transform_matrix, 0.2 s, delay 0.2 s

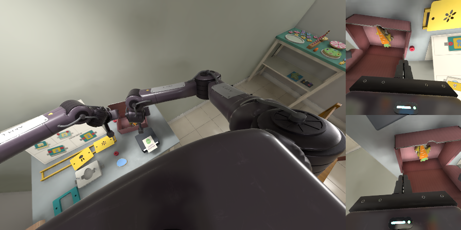R 538 -36 127, 60 -12 -79, 21 98 1, 2. L 568 117 139, 50 -8 -86, 15 99 -1, 2. Base. Camera 116 -31 726, 44 -24 -86, -47 -88 0
right matrix: -0.774 0.210 0.598 0.538 0.173 0.978 -0.118 -0.036 -0.609 0.012 -0.793 0.127; gripper: 0.002
left matrix: -0.853 0.147 0.501 0.568 0.124 0.989 -0.079 0.117 -0.507 -0.005 -0.862 0.139; gripper: 0.002
base: 0.000 0.000 0.000

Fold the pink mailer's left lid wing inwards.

right matrix: -0.593 0.212 0.777 0.523 0.146 0.977 -0.155 -0.033 -0.792 0.022 -0.610 0.106; gripper: 0.004
left matrix: -0.697 0.151 0.701 0.551 0.090 0.988 -0.123 0.120 -0.712 -0.023 -0.702 0.117; gripper: 0.003
